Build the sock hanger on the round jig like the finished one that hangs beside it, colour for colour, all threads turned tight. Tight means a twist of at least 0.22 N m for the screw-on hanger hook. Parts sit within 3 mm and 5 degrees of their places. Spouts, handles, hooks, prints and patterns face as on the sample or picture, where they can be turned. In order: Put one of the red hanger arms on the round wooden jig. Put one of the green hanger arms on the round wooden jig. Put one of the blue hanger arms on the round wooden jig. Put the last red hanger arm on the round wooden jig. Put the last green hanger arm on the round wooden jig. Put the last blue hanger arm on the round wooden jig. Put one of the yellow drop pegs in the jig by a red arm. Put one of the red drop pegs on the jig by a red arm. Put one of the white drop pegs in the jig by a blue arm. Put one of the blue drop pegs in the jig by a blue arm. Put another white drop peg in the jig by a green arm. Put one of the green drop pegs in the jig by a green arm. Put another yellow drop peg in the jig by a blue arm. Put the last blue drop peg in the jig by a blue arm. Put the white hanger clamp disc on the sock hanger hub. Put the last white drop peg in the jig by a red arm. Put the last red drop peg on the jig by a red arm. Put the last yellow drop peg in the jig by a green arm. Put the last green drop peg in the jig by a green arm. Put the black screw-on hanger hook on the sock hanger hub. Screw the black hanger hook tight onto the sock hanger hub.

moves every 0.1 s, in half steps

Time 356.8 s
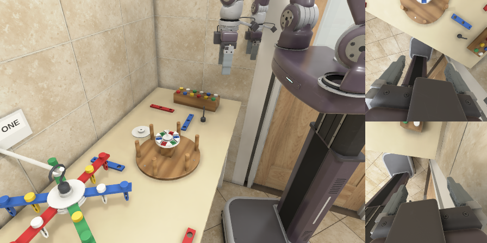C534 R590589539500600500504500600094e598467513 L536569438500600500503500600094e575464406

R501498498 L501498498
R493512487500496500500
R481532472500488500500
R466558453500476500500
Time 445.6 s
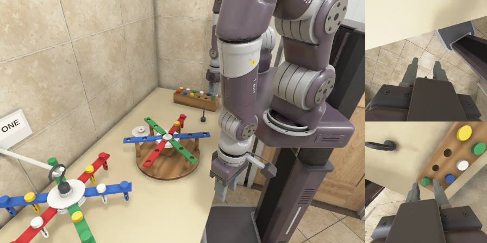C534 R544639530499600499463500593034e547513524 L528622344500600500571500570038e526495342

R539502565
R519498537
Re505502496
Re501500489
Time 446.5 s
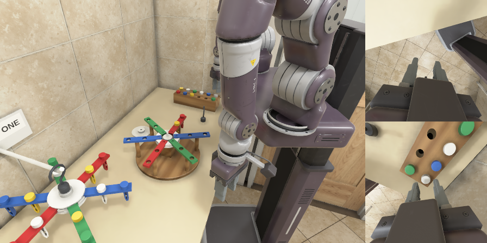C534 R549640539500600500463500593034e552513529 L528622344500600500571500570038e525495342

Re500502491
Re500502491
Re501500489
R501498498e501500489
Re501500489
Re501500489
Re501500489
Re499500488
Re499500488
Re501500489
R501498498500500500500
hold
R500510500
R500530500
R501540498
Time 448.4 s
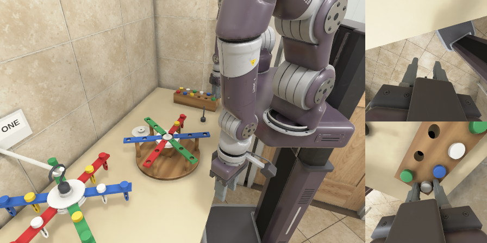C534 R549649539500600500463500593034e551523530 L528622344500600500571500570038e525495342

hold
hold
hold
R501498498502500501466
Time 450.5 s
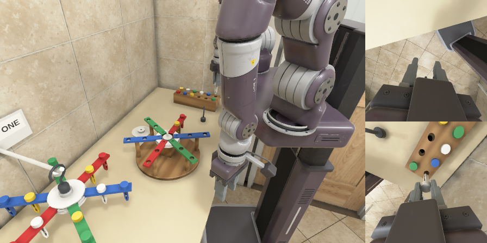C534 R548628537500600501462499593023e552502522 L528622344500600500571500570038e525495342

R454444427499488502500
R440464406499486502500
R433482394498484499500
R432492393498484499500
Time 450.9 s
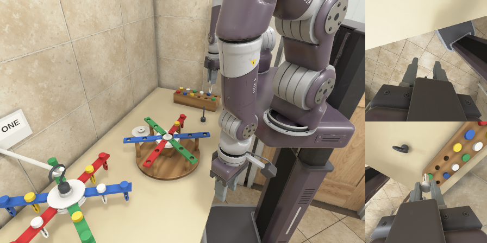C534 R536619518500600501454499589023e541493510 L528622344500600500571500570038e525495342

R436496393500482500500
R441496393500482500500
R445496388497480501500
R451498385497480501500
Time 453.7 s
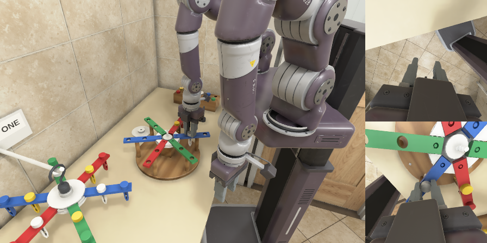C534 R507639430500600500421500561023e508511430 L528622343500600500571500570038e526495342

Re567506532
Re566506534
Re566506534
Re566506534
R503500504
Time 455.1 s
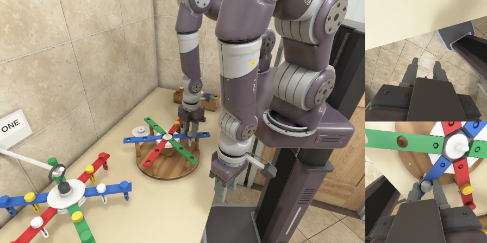C534 R507639430500600500421500561034e508512430 L528622343500600500571500570038e526495342

hold
hold
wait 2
R502480505
R506462514
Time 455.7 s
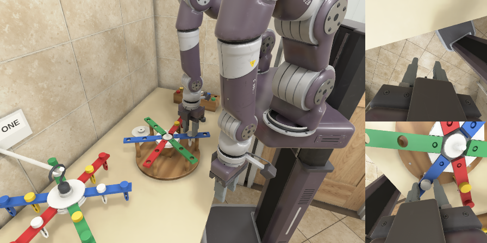C534 R507637430500600501421500561034e508510430 L528622343500600500571500570038e526495342

R515464549499498502500
R526480585500496500500
R532494613500494500500
R536500627500492500500
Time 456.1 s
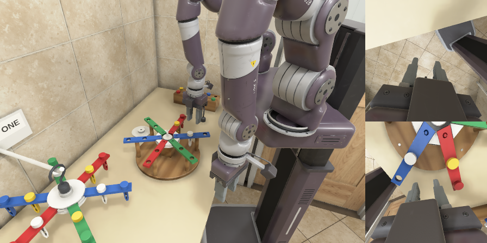C534 R512632449500600500419500558034e507505445 L528622343500600500571500570038e525495342

R540504631500492500500
R540506631502492501500
R540506631503492499500
R540504631503490499500
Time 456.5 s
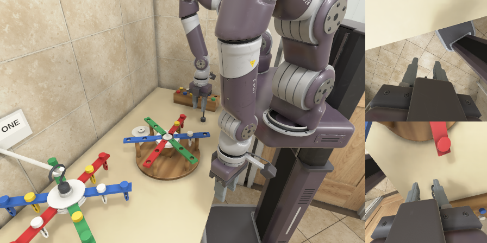C534 R520634477500600499415500553034e506508478 L528622344500600500571500570038e526495342

R540504631502490501500
R539506630502490501500
R537506629503490499500
R537504629503490499500
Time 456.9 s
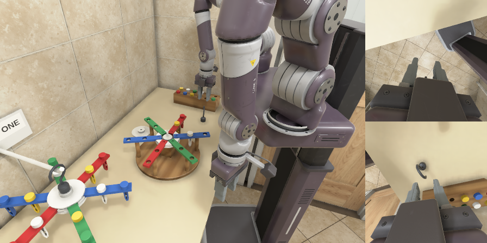C534 R528635505499600499411500546034e522508508 L528622344500600500571500570038e526495342

R538504632503492499500
R534504626503492499500
R526502594
R515502562
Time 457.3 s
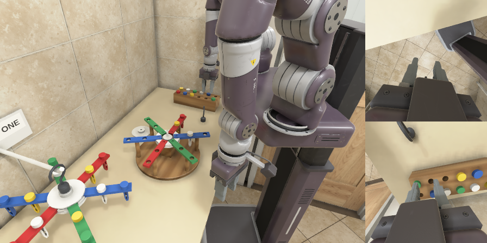C534 R535636527500600499409500542034e537509521 L528622344500600500571500570038e525495342

R510500546503498499500
R509500543
R510500541502498501500
R512500542499498502500
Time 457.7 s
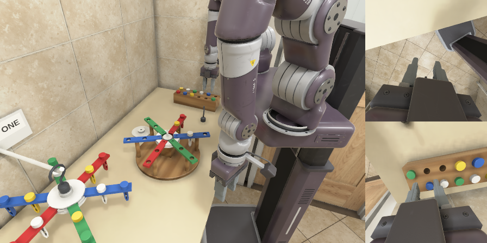C534 R537637536500600500409500541034e541510524 L528622344500600500571500570038e525495342

R512508542499498502500
R513520540
R510518525
R504506509
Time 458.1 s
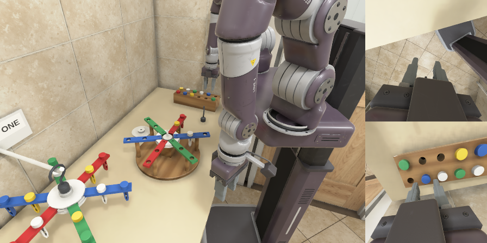C534 R539640543500600499408500540034e545514528 L528622344500600500571500570038e525495342

hold
hold
hold
hold
R501500498
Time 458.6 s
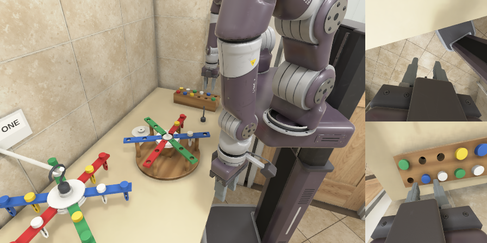C534 R539640543500600500408500540034e545514528 L528622344500600500571500570038e525495342

R500500496
hold
hold
hold
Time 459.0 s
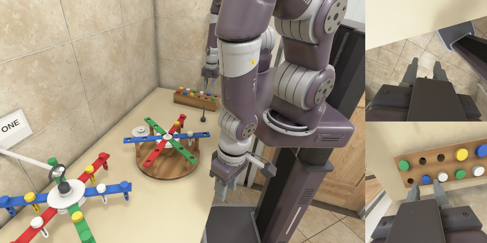C534 R539640543500600500408500540034e544515528 L528622344500600500571500570038e525495342

R501518498500498500500
R501538498
R501542498
R501534498
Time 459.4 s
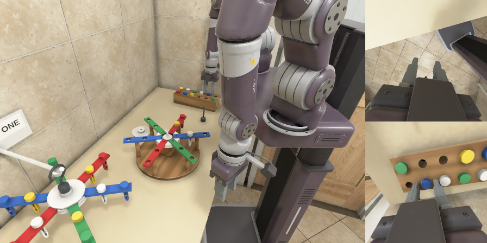C534 R539646543500600500408500539034e544520530 L528622344500600500571500570038e526495342

R501518498
hold
hold
hold
hold
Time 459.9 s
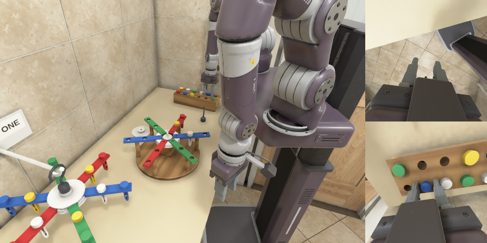C534 R539649543500600500408500539034e543523531 L528622344500600500571500570038e525495342

R503498499500500500466
hold
R501498498
hold
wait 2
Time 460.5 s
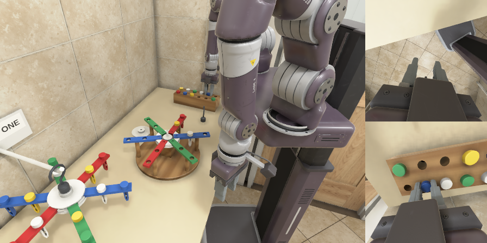C534 R539649543500600500408500539023e543523531 L528622344500600500571500570038e525495342

R501478498
R501452498
R501420498
R501396494
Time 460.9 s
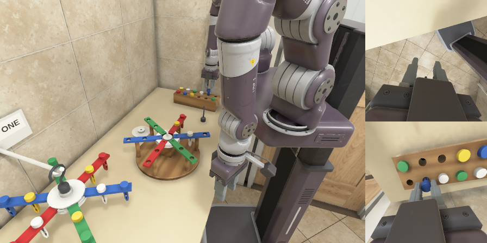C534 R539640543500600500408500540023e544514528 L528622344500600500571500570038e525495342

R493396474500496500500
R483410451500492500500
R469436416498488499500
R458460390498486499500
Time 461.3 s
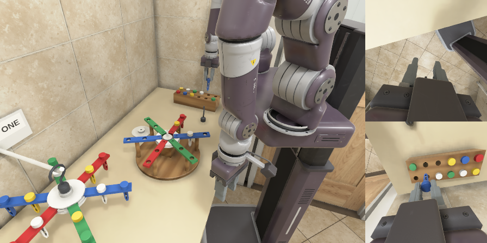C534 R535621533500600501406500535023e544497514 L528622344500600500571500570038e525495342

R454482375500482500500
R455494369497480501500
R461498367497480501500
R470500367498478499500
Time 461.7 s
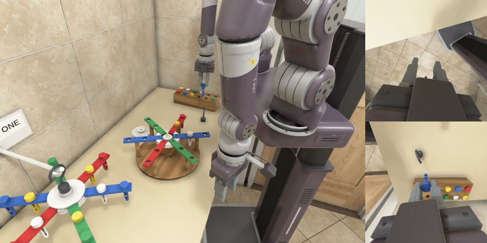C534 R525619506500600501402499522023e532492500 L528622344500600500571500570038e525495342

R476498368500478500500
R481496366499478502500
R489498364497478501500
R496502363497478501500
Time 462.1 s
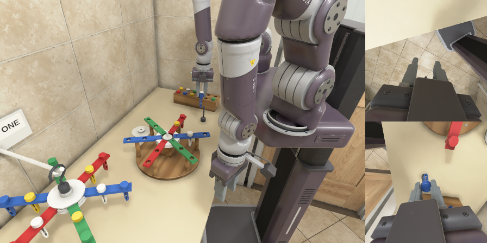C534 R521619477500600502400500506023e520492477 L528622344500600500571500570038e525495342

R502502366497478501500
R506502366496480500500
R508500367496484500500
R511500375497486501500
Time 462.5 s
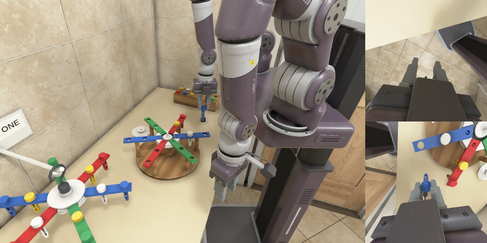C534 R521620452500600502400500493023e520492447 L528622344500600500571500570038e525495342

R510500402497490501500
R507500434496494500500
R504500466
hold
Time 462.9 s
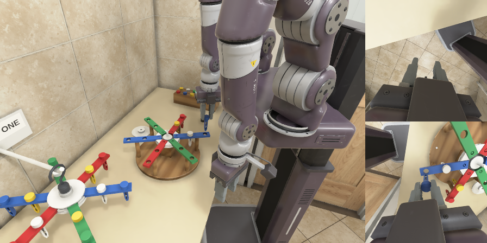C534 R523620432500600500401500487023e525493434 L528622343500600500571500570038e525495342

hold
hold
hold
hold
R501498503
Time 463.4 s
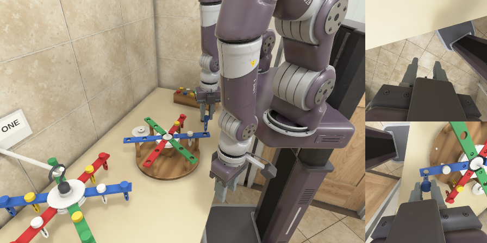C534 R523620432500600500401500487023e525493434 L528622343500600500571500570038e525495342

hold
R503500504
R503500504
Re539502520
hold
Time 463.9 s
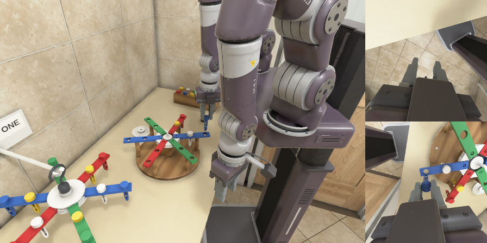C534 R523620433500600500401500487023e525493434 L528622343500600500571500570038e525495342

R501502498
R502506496
R502522496
R501542498
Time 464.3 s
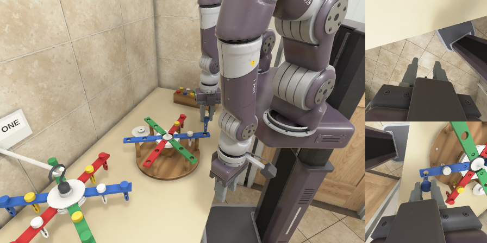C534 R523622432500600500401500487023e523495432 L528622343500600500571500570038e525495342

R500554500
R502556501
R502542501
R504520502
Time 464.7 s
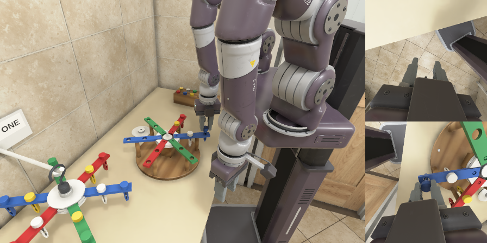C534 R523633431500600500401500487023e516507427 L528622343500600500571500570038e525495342

hold
hold
R501498503
R501506503
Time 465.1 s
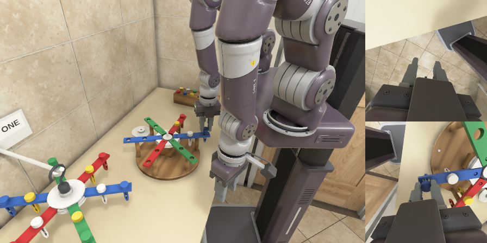C534 R523634432500600500401500487023e516507427 L528622343500600500571500570038e525495342

R500522500
R500526500
R502514501
hold
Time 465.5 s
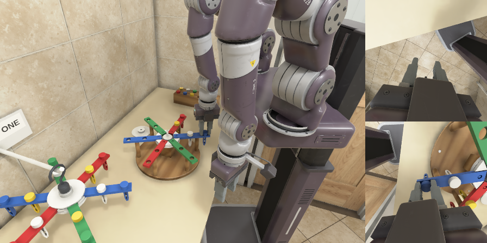C534 R523638432500600500401500487023e514512426 L528622343500600500571500570038e525495342

hold
hold
R501498503500500500511
hold
hold
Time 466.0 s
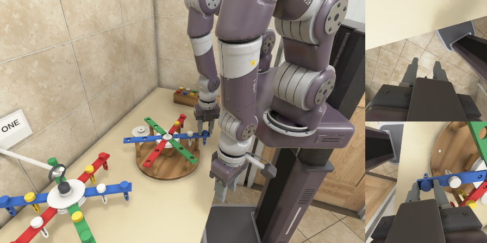C534 R523638432500600500401500487034e513512426 L528622343500600500571500570038e525495342

hold
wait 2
R503480504
R504464513500504500500
R507466548500512500500
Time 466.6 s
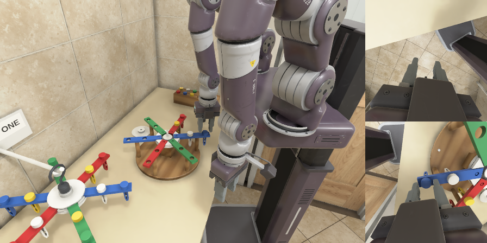C534 R523635432500600500401500487034e515508428 L528622343500600500571500570038e525495342

R505480586500522500500e486482592 Le498500499
R506492615500532500500
R509502631502540501500
R509504635502546501500
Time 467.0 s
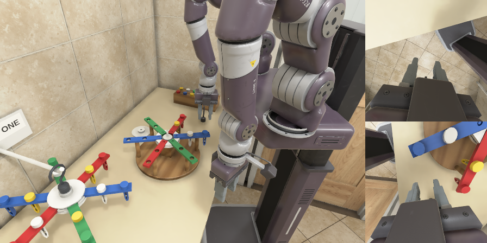C534 R523632451500600499400500506034e510506454 L528622343500600500571500570038e525495342

R510506633503552499500
R510506633503556499500
R510506633503558499500
R510504633503560499500
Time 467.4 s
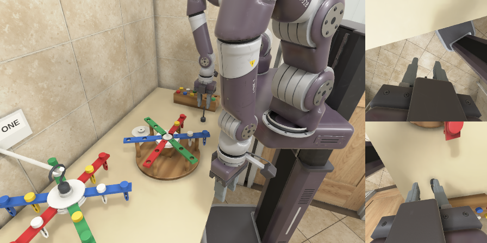C534 R525633483500600499412501547034e515507489 L528622344500600500571500570038e525495342

R507504634503560499500
R507506634504558500500
R507506634503556499500
R505506633503554499500
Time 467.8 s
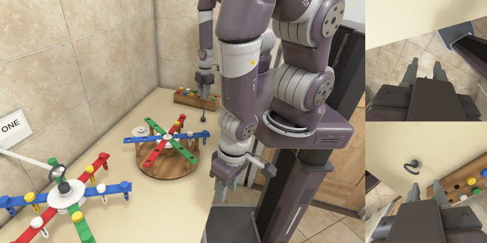C534 R527635508500600499436500577034e529508510 L528622344500600500571500570038e525495342

R505506633503550499500
R505508631502544501500
R507510625502538501500
R507516596503526499500
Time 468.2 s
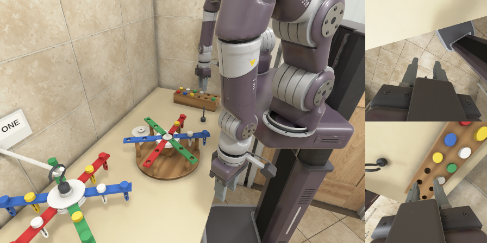C534 R528637539500600499468501595034e538512521 L528622344500600500571500570038e525495342

R505522561503516499500
R501516528
hold
hold
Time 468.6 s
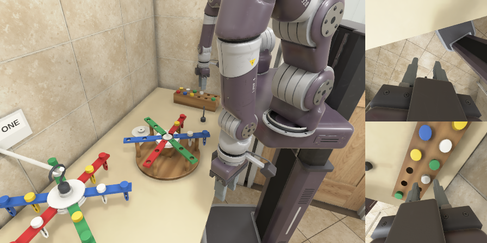C534 R529640548500600500475500597034e539517525 L528622344500600500571500570038e525495342

hold
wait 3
R501498498
hold
hold
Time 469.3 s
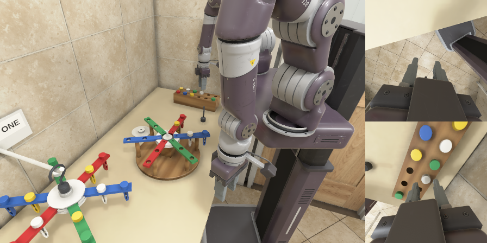C534 R528640548500600500475500597034e539517525 L528622344500600500571500570038e525495342

R499518497 Le488500494
R499538497
R501544498
R501536498
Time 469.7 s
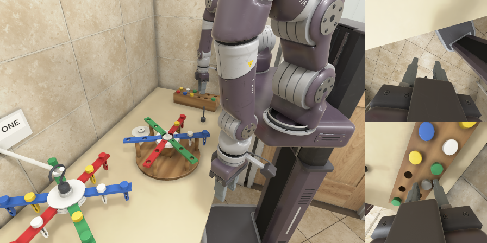C534 R528647547500600500475500597034e538523527 L528622344500600500571500570038e524496341

R500518500
hold
hold
hold
hold
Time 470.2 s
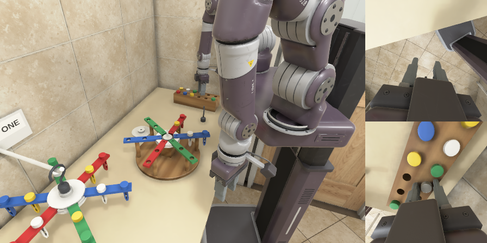C534 R528649547500600500475500597034e537525528 L528622344500600500571500570038e524495341

R503498499500502500466
hold
R501498498500500500500
hold
hold
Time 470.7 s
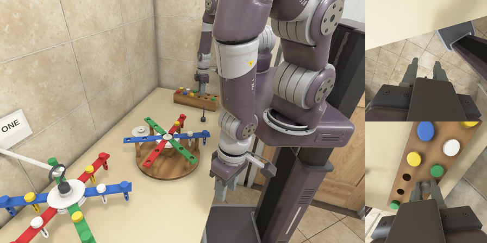C534 R528649547500600500476500597023e537525528 L528622344500600500571500570038e524495341

hold
R503472499
R503444499
R501418498
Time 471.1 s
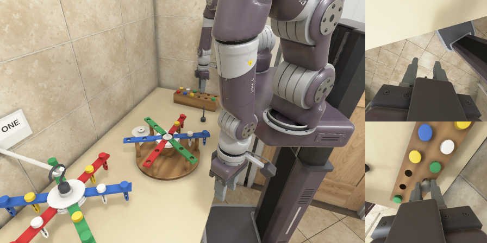C534 R528642547500600500476500597023e538520526 L528622344500600500571500570038e524495341

R499406493
R489420474498502499500
R475446449498506499500
R455468421498508499500
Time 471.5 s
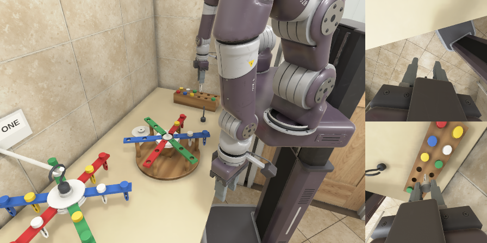C534 R526628542500600500478500597023e538506518 L528622344500600500571500570038e524495341

R443480401500510500500
R437486391499514502500
R439486387497516501500
R439486387497516501500
